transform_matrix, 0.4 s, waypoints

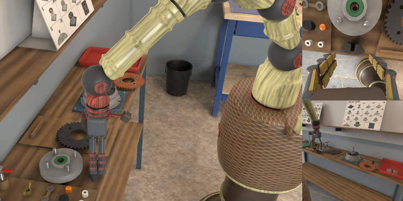R 589 395 68, 0 0 -100, 15 -99 0, 90. Base. Camera 373 1166 800, 7 -84 -54, -99 -12 6
matrix: 0.989 0.147 0.001 0.589 0.147 -0.989 -0.004 0.395 0.000 0.004 -1.000 0.068; gripper: 0.090
base: 0.000 0.000 0.000

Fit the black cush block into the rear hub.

matrix: 0.989 0.147 -0.001 0.588 0.147 -0.989 -0.002 0.395 -0.001 0.002 -1.000 0.041
